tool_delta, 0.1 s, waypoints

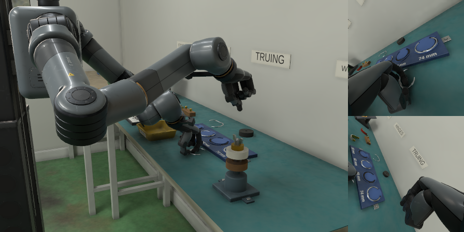R 191 236 918, 33 94 7, 51 -24 83, 0, tips 23 43 81, 23 47 124, 6 44 75, -13 40 67. L 52 434 1049, -1 100 0, -60 0 -80, 0, tips 17 -34 106, 25 -56 108, 6 -44 69, -13 -41 61. Camera 433, 0 27 96, 100 1 0

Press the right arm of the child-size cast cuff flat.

R500500500t501500500i500500500m500500500r500501500 L500500500500500501503t500502500i500495500m500500503r500500503
